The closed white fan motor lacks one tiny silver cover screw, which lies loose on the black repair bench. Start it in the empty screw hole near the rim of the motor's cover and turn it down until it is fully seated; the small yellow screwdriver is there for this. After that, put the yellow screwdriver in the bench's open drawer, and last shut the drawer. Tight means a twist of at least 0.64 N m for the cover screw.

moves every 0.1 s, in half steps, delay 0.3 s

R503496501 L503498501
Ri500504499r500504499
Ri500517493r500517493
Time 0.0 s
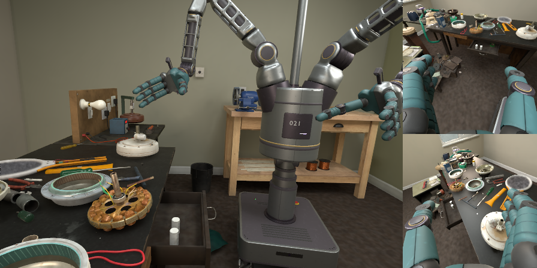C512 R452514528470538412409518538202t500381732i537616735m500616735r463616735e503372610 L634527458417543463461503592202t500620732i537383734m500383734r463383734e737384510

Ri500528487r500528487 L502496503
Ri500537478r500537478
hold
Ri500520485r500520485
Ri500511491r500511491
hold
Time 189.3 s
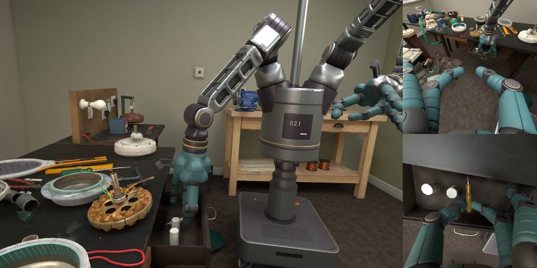C512 R492615440496600501481499598008t500478732i537611738m500514734r463611737e562452490 L625521453417543463461503592034t500532732i537340710m500471734r463336707e712375507

hold
hold
hold
hold
R503496501
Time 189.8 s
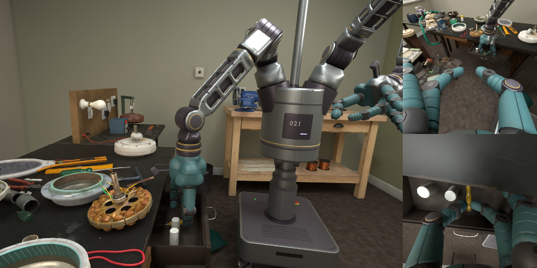C512 R492616440500600500481500598008t500478732i537603740m500514733r463604740e558454491 L625521453417543463461503592034t500532732i537340710m500471734r463336707e712375507

hold
R503496501
hold
hold
hold
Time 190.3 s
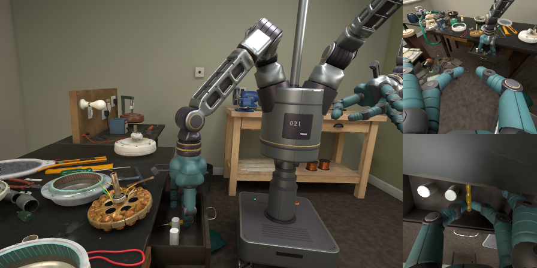C512 R492617440500600500481500598008t500478732i537603740m500514733r463604740e558454491 L625522453417543463461503592034t500532732i537340710m500471734r463336707e712375507

Rt500497499i500502499m500503500r500502499
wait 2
Rt500496500i500502499m500503500r500502499
Rt500495501i500502499r500502499
Rt500496501i500502499m500503500r500502499
Ri500502499m500504500r500502499
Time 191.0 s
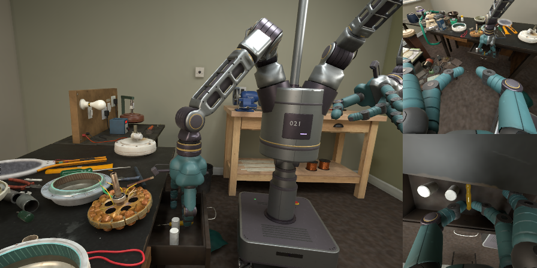C512 R492617440500600500481500598014t500475731i537605739m500517733r463605739e559454490 L625521453417543463461503592034t500532732i537340710m500471734r463336707e712375507

Rt500499500i500502499r500502499
Ri500502499m500504501r500502499
Ri500502499m500505501r500502499
Ri500502499r500502499
Ri500502499r500502499
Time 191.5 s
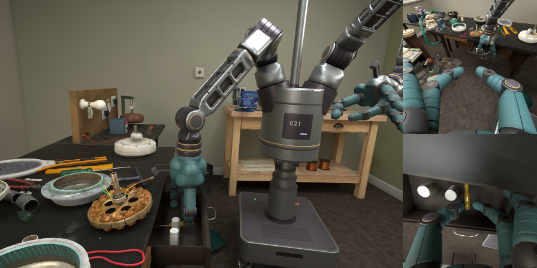C512 R492617440500600500481500598021t500471732i537608738m500521733r463608737e559454490 L625521453417543463461503592034t500532732i537340710m500471734r463336707e712375507

Ri500504497r500504497
R502496503e486500504
Ri500502498r500502498e475490508
Ri500498499r500498499e464486510 Le491504493
Ri500496500r500496500e462490511
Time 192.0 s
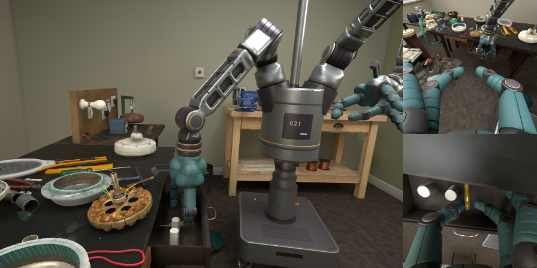C512 R493617440500600501481500598026t500471732i537611735m500526734r463612735e558453491 L625522453417543463461503592034t500532732i537340710m500471734r463336707e712375507

R498496501i500495500r500495500e457492514
Ri500494500r500494500e458492515
R502496503e468496512
R503476501r500497500e477484509
R501460502
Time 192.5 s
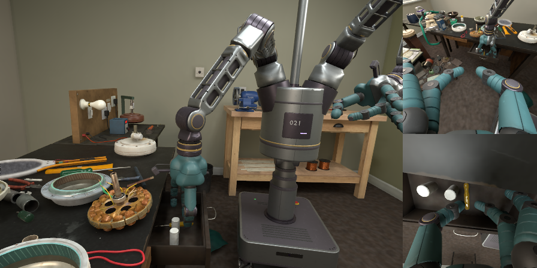C512 R492617440500600500481500598026t500471732i537607734m500526734r463608734e548448494 L625522453417543463461503592034t500532732i537340710m500471734r463336707e711375507

R499440503
R502424503
R504408502
R510402501501500502500
R524412502500500507500
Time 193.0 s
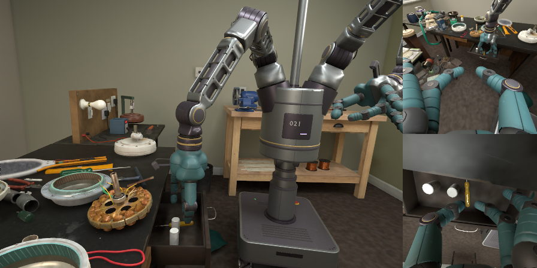C512 R492608440499600500481500598026t500471732i537603734m500526734r463604734e547436496 L625521453417543463461503592034t500532732i537340710m500471734r463336707e711375507

R547432500498498513500
R575458502499498522500
R596478502497496530500
R610492502494496534500e669482480
R611496504493496536500e679500485 L504496502
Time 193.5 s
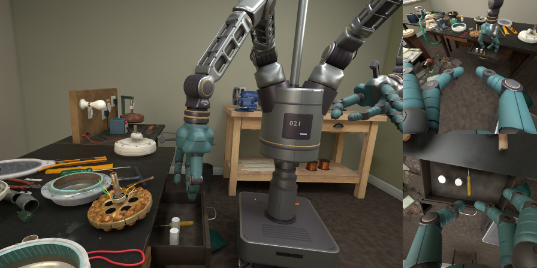C512 R501587440491600496479502598026t500471732i537603734m500526734r463604734e561416497 L625521453417543463461503592034t500532732i537340710m500471734r463336707e711375507

R609500503495496535500e694524490
R603508502495496535500e705552498 L501498502
R582524501495498531500e694584502
R560544500496498528500e673610507
R531566501495496524500e636632506
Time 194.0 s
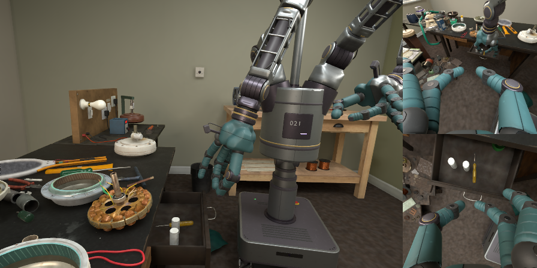C512 R525587440466593490476502597026t500471732i537603734m500526734r463604734e604414495 L626521453417543464461503592034t500532732i537340710m500471734r463336707e711375506

R511584498496496521500e604646506 L498496504
R498590501496498516500
R497586499495498515500 L497496502
R496570500495496512500
R498554501496496509500
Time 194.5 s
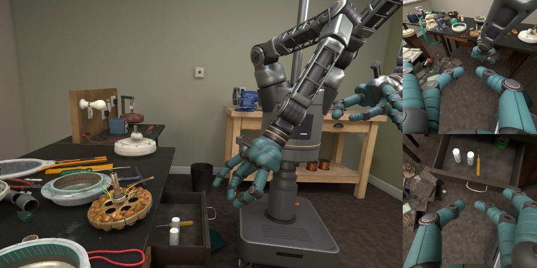C512 R535605440446583486474500597026t500471732i537603734m500526734r463604734e635444496 L626522453417543463461503592034t500532732i537340710m500471734r463336707e711375507

R498532501
hold
R498500501498498501500
hold
R499498503
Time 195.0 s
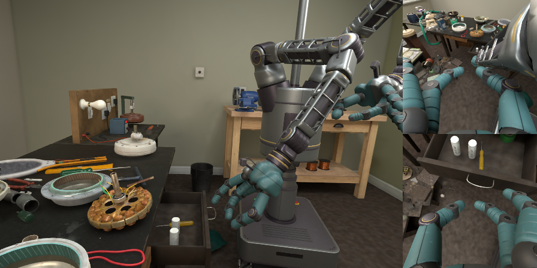C512 R534618440441579483473500596026t500471732i537603734m500526734r463604734e643463500 L626521453417543463461503592034t500532732i537340710m500471734r463336707e711375507

hold
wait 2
R497498502
hold
hold
R498496501
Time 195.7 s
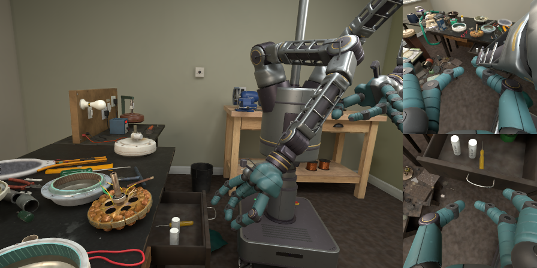C512 R534618440441579483472500596026t500471732i537603734m500526734r463604734e643464500 L626522453417543463461503592034t500532732i537340710m500471734r463336707e711375507

hold
R496498500
R485502502
R475506501
R470506501
R469504499
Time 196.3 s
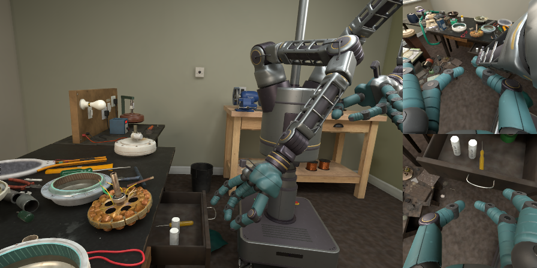C512 R532618440441579483472500596026t500471732i537603734m500526734r463604734e642464499 L626521453417543463461503592034t500532732i537340710m500471734r463336707e711375507

R463500501e472512488
R449500500i500502501e463512485
R437500500i500501501e447504478
R429500502i500500502e435498473
R423500503i500501501e424490470
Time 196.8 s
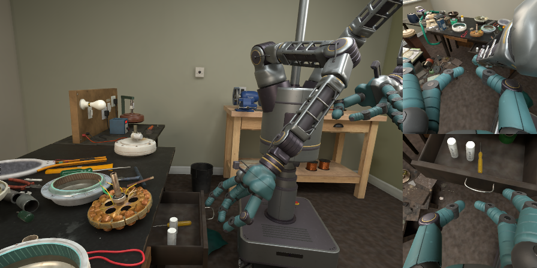C512 R524619439440579485475500597026t500471732i537603734m500526734r463604734e637467497 L626522453417543463461503592034t500532732i537340710m500471734r463336707e711375507

R421498504i500502501e420484470 L499496503
R420498503i500504499
R420500503i500506498
R423500503i500507496
R430500504i500508496
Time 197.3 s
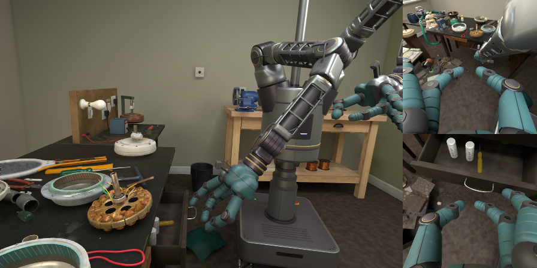C512 R509619439440578485475499597026t500471732i537602736m500526734r463604734e624467492 L626521453417543463461503592034t500532732i537340710m500471734r463336707e711375507

R438498504i500509496
R447498505i500509497
R457498506i500509498
R464498505i500505500
R466498506i500501501
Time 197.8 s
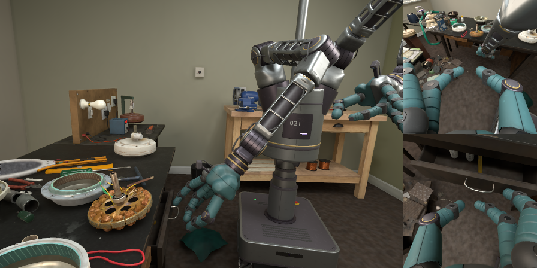C512 R494619439440579484474500597026t500471732i537603733m500526734r463604734e610466489 L626521453417543463461503592034t500532732i537340710m500471734r463336707e711375507

R466498506i500498503
R466498506i500497503
R470498504
Ri500502501
R485500502i500507499
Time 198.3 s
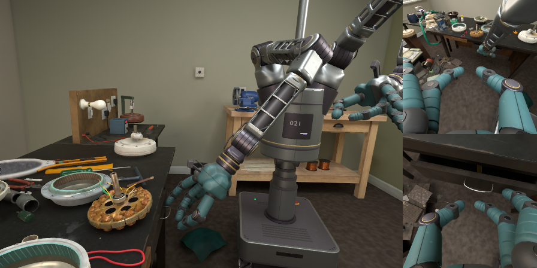C512 R487619439440578485475500597026t500471732i537601736m500526734r463604734e604466488 L626521453417543463461503592034t500532732i537340710m500471734r463336707e711375506

Ri500511497
Ri500512496
R484500505i500511496
R480500505i500510496
R476500507i500511496
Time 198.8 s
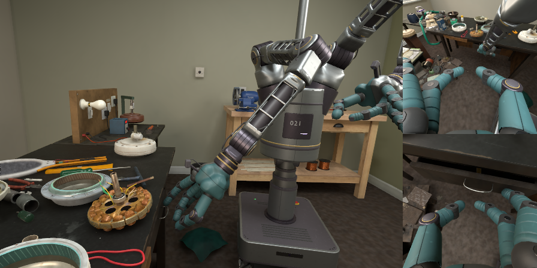C512 R487619439440578485476500597026t500471732i537602735m500526734r463604734e604467488 L626521453417543463461503592034t500532732i537340710m500471734r463336707e711375506

Ri500512496
Ri500513497
Ri500511498
Ri500508499
R479500508i500506500
R475500508i500504500
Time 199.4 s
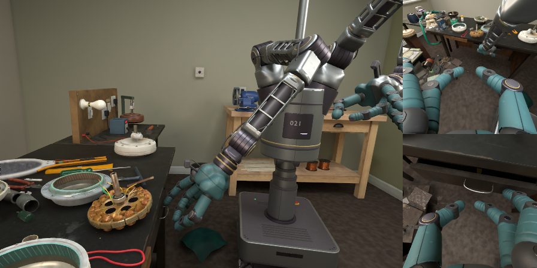C512 R486619438440579485477501597026t500471732i537602734m500526734r463604734e603467488 L626521453417543463461503592034t500532732i537340710m500471734r463336707e711375507

R472500507502488499500i500504501
R472500507i500504501
R478500506i500505500
R500502507i500508499
R523500507i500512497
R553494508i500513496
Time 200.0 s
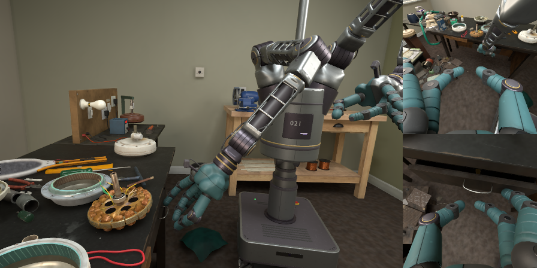C512 R486619439440579487478500598026t500471732i537600736m500526734r463604734e604468488 L626521453417543463461503592034t500532732i537340710m500471734r463336707e711375507

R576484504i500504498
R583466502i500496501 L502498503
R580456502i500493502
R572454500i500494502 L501496502
R557460502 L498496501
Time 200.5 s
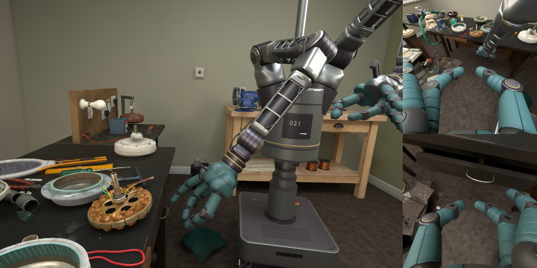C512 R501615440441579482472501596026t500471732i537609733m500526734r463604734e613461489 L625522453417543463461503592034t500532732i537340710m500471734r463336707e711375506

R540466502
R527474503i500499500
R514486501 L499496503
R504494502
hold
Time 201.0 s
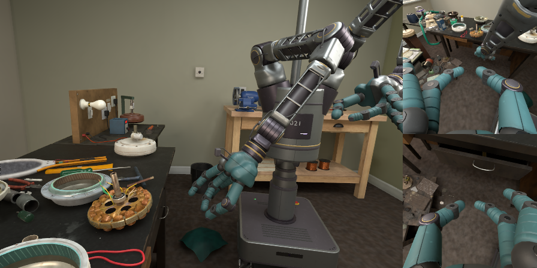C512 R513607440441579482472500596026t500471732i537605735m500526734r463604734e627454493 L626522453417543463461503592034t500532732i537340710m500471734r463336707e711375506

hold
hold
hold
hold
hold
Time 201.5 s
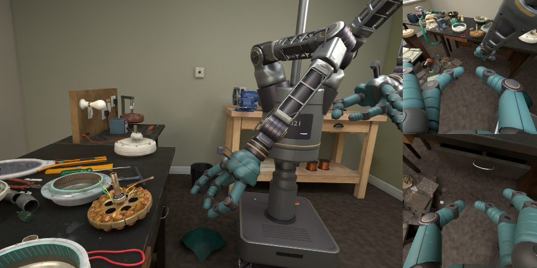C512 R514607440441579483472500596026t500471732i537604735m500526734r463604734e628454493 L626521453417543463461503592034t500532732i537340710m500471734r463336707e711375506

hold
hold
hold
hold
hold
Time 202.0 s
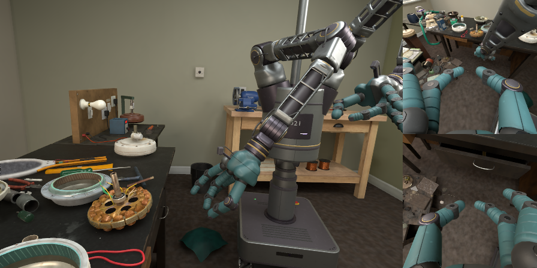C512 R514607440441579483472500596026t500471732i537604735m500526734r463604734e628454493 L626521453417543463461503592034t500532732i537340710m500471734r463336707e711375506

done
